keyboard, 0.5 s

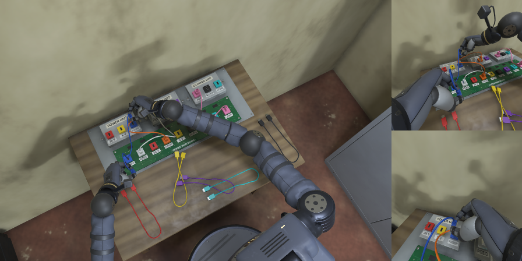R -214 1366 571, -54 80 -26, -45 -2 89, 4, tips 15 34 124, 16 60 125, 6 45 63, -10 43 56, -22 42 50. L -196 1340 340, 49 84 24, 45 -1 -89, 3, tips 16 -34 124, 16 -59 125, 6 -45 62, -11 -42 56, -22 -42 51. Base. Camera 1489, 2 94 35, 100 -3 0

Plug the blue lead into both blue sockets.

R> a1 f33 w1 x4 L> a45 f4 w26 i1 q1 x3
